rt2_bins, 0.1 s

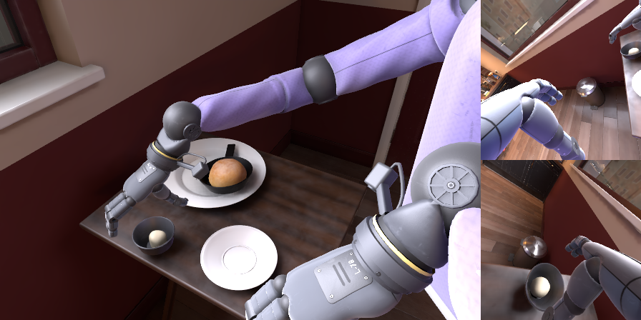R 581 -358 864, 0 0 -100, 97 25 0, 83, tips 16 -29 92, 26 111 93, 7 111 93. L 413 -26 1010, 0 0 -100, -100 0 0, 83, tips 17 11 104, 26 -92 107, 7 -92 107. Camera 515 132 1364, -18 -76 -62, -97 24 -2

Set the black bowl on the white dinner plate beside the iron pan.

0 128 128 127 128 128 128 0 128 128 128 128 125 130 128 125 130 128 128 128 128 128 128 0 128 128 128 128 128 128 128 128 128
